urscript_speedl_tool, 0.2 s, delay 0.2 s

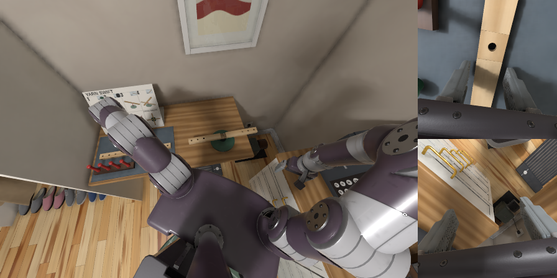R 356 631 157, -1 100 0, -91 -1 42, 94. L -453 839 375, -7 100 -1, -17 -1 99, 51. Base. Camera 876, -1 88 47, 100 1 0

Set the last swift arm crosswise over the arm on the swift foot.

speedl(in_tool([0.000, 0.000, 0.000, 0.00, 0.00, 0.00]), a=5) # right
rq_move(0) # right
speedl(in_tool([0.001, -0.002, 0.003, 0.00, 0.00, 0.00]), a=5) # left
rq_move(116) # left
set_base([0.000, 0.000, 0.00])
